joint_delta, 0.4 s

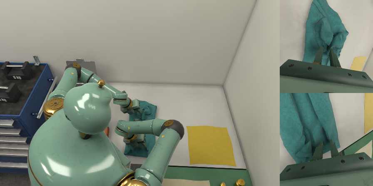R joints 95 -13 -123 99 -141 101 -132, 357 24 39, 34 -30 -89, 55 -71 45, 22. L joints 89 52 -113 116 -154 59 -63, 490 205 58, 46 -16 -87, 63 -63 45, 22. Torso joints 327. Base. Camera -62 -407 1131, 46 49 -74, 72 -69 -1

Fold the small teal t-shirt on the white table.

R513581585537550495539503 L572502513517670592443503 B500500500
